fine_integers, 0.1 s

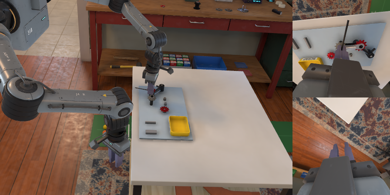R 480 -339 114, 0 0 -100, 81 -59 0, 22. L 560 169 95, 0 1 -100, 12 99 1, 3. Base. Camera 623 -1109 984, -5 81 -59, 99 12 7
48015,-33890,11447,-27969,-14272,-23,2237,56025,16856,9499,1966,31329,85,330,0,0,0

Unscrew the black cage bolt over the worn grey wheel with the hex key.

48009,-33901,11408,-27969,-14273,-20,2237,56083,16411,9399,-6078,30812,92,0,-5,4,-1
